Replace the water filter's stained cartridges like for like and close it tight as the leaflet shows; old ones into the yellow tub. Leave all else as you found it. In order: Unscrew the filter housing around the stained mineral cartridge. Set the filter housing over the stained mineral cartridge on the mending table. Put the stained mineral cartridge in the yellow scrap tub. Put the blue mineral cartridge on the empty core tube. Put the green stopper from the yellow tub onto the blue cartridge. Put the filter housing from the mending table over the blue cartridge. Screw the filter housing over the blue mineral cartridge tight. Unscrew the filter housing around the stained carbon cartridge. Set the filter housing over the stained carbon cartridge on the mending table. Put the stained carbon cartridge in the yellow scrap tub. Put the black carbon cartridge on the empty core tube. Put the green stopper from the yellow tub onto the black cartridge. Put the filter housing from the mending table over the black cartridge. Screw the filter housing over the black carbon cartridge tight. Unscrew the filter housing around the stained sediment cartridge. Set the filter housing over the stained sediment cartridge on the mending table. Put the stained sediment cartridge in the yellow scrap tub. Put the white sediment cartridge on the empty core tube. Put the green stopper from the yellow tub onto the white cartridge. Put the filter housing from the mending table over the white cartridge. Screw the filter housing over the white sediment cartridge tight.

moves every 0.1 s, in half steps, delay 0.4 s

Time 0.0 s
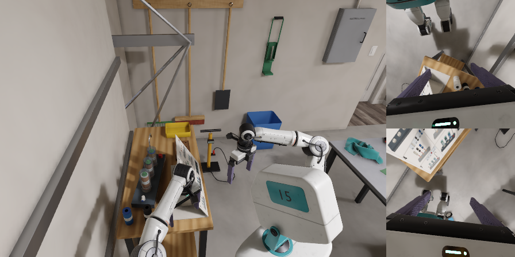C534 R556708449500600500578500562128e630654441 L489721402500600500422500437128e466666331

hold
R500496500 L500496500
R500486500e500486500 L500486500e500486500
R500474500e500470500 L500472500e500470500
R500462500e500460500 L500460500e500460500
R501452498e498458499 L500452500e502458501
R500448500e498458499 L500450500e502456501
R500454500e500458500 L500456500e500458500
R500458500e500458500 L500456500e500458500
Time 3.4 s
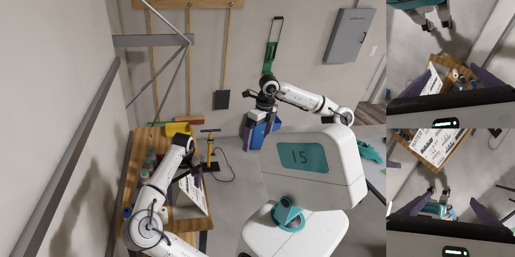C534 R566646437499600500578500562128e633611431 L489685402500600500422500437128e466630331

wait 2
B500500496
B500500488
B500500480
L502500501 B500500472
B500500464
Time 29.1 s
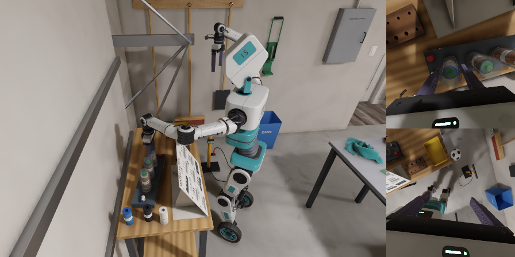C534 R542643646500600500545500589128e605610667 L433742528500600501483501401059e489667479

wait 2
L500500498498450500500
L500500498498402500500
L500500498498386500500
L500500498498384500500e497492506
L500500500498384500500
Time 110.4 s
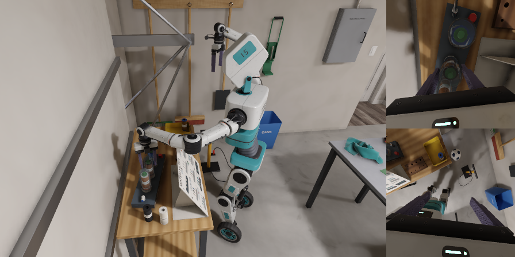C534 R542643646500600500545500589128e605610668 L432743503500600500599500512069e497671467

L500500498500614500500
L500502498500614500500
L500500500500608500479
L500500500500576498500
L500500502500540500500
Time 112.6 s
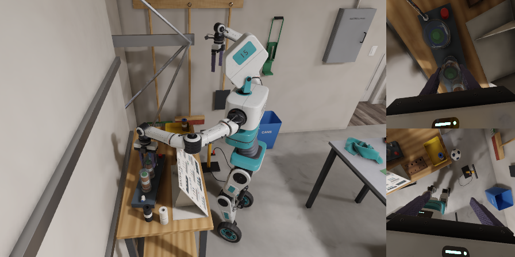C534 R542643645500600500545500589128e605610667 L432742503500600500600500500058e497671467

L500498500500384500500
L500498500500384500500
L500498500500384500500
L500498500500384500500e500492502
L500498500500384500500
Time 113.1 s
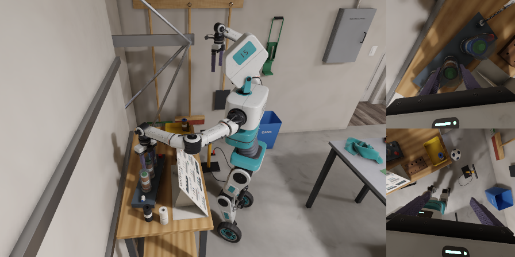C534 R542642645500600500545500589128e605610668 L432742503500600500545500589058e497671467

L500498500500384500500
L500498500500384500500
L500498500500384500500
L500498500500384500500
L500498500500392500510
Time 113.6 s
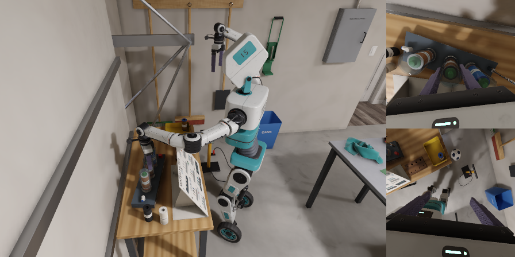C534 R542643646500600500545500589128e605610667 L432742503500600500441500580058e497670467

L500500500500430500500
L500500500500472500500
hold
L500500500500508500500
L500500500500548500500e500490502
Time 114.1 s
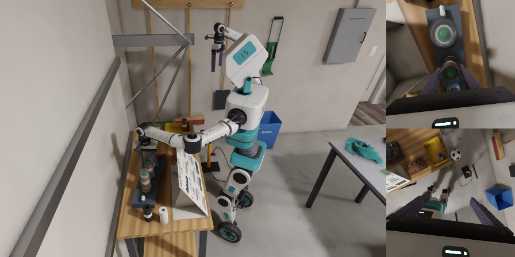C534 R542643645500600500545500589128e605610667 L432742503500600500400500490058e497671467

L500500500500592500500
L500498500500610500500
L502500500500614500500
L502502500500614500500
L500502500500614500500
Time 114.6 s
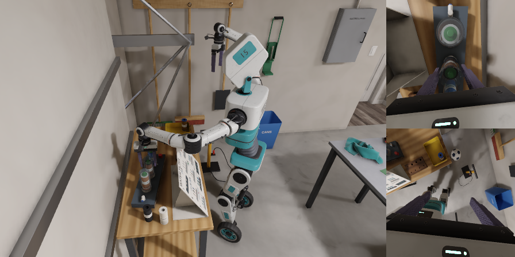C534 R542643646500600500545500589128e605610667 L431742503500600500400500509068e497670467

L500500500500614500500
L500500500500614500500
L500500500500614500500e498496502
L498500500500614500500
L498498500500616500500
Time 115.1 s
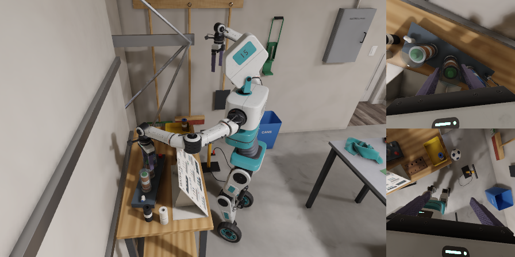C534 R542643646500600500545500589128e605610667 L432742503500600500461500592068e497671467

L500500500500616500500
L500500500500614500500
L500500500500614500500e502498498
L500500500500614500500
L500500500500614500500
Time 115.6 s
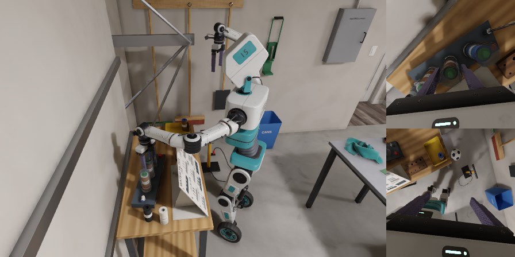C534 R542643646500600500545500589128e605610668 L431742503500600499564500577068e497671467

L500500500500614498500
L500500500500614498500
L500500500500614500500e502494500
L500500500500614500500
L500498500500614500500
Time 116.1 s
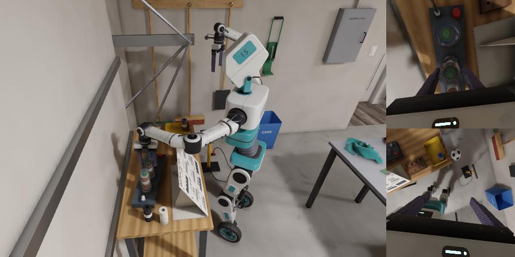C534 R542643646500600500545500589128e605610668 L432742503499600500598501479068e497671467

L500502500500608500479
L500500500500576500500
L500500500500540500500
L500500500500516500500
hold
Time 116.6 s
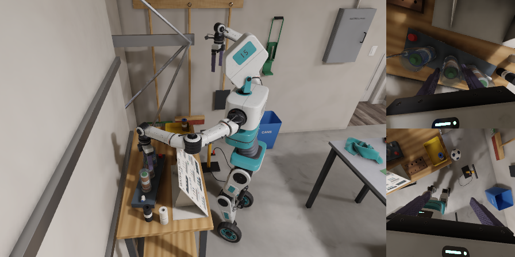C534 R542643646500600500545500589128e605610667 L432742503499600500528500404068e498671466

hold
hold
hold
L500500500500450500500
L500500500500400500500
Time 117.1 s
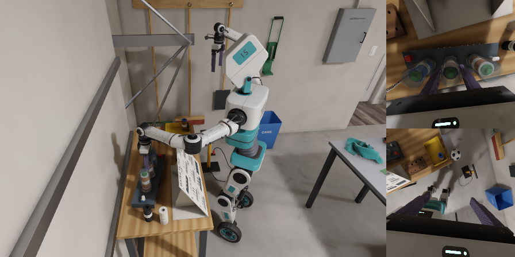C534 R542643646500600500545500589128e605610667 L432742503499600500500500400059e498671467

L500500500500384500500e498496502
L500500500500384500500
L500500500500384500500
L500500500500384500500
L500500500500384500500e500492502
L500500500500384500500
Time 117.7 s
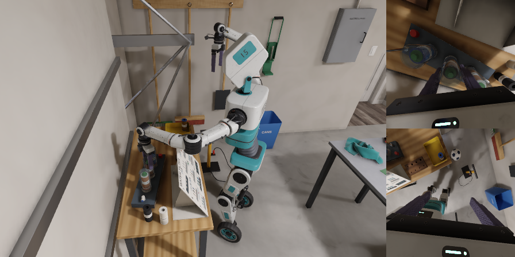C534 R542642646500600500545500589128e605610668 L432742503499600500572501431059e498671467

L500500500500384500500
L500500500500384500500
L500500500500382500500
L500500500500382500500
L500500500500384500500
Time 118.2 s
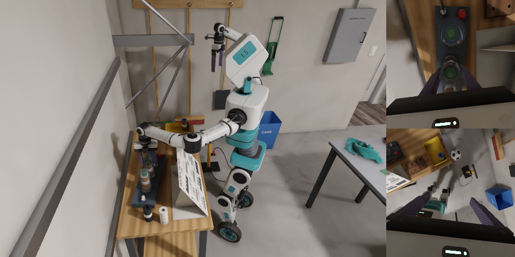C534 R542643646500600500545500589128e605610667 L432742503500600500594500533059e497670467

L500500500500384500500e500492502
L500500500500384500500
L500500500500384500500
L500500500500384500500
L500500500500382500500
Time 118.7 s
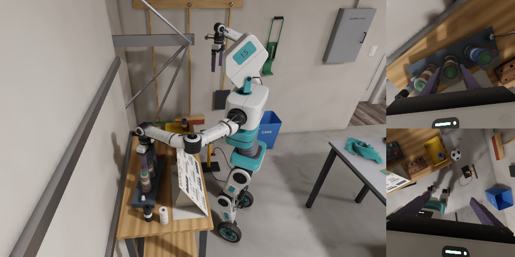C534 R542643646500600500545500589128e605610667 L432742503500600500512500599059e497670467

L500498500500382500500
L500498500500384500500
L500496500500384500500e498494502
L500494500500392500500
L500494500500432500500
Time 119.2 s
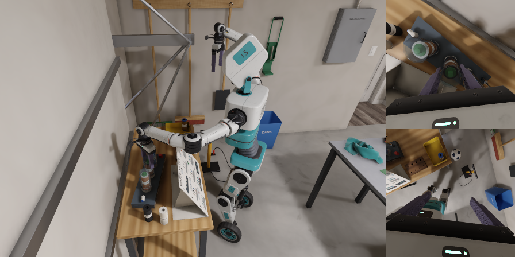C534 R542643646500600500545500589128e605611667 L432741503500600500417500555059e497671467

hold
hold
L500500502500500500500
hold
L500500500
